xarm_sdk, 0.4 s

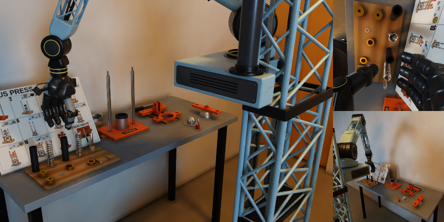R 560 415 171, 3 0 -100, 100 9 3, 38, tips 0 -32 176, 30 29 178, 0 30 178, -30 30 178. Base. Camera -519 963 629, 66 -67 -34, -71 -71 1
arm.set_servo_cartesian([560.1, 415.3, 170.8, 178.3, 0.1, 95.1])
arm.set_gripper_position(215)
arm.move_thumb(0.0, -31.7, 175.8)
arm.move_index(30.3, 29.3, 178.1)
arm.move_middle(0.0, 30.0, 178.2)
arm.move_ring(-30.3, 29.6, 178.0)
base.move(0.0, 0.0, 0.0)

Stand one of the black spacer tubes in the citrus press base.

arm.set_servo_cartesian([560.9, 414.6, 145.1, 177.9, -0.2, 95.2])
arm.set_gripper_position(214)
arm.move_thumb(0.0, -32.2, 175.9)
arm.move_index(30.3, 28.4, 177.7)
arm.move_middle(0.0, 29.9, 177.9)
arm.move_ring(-30.3, 29.0, 177.6)
base.move(0.1, 0.0, 0.0)
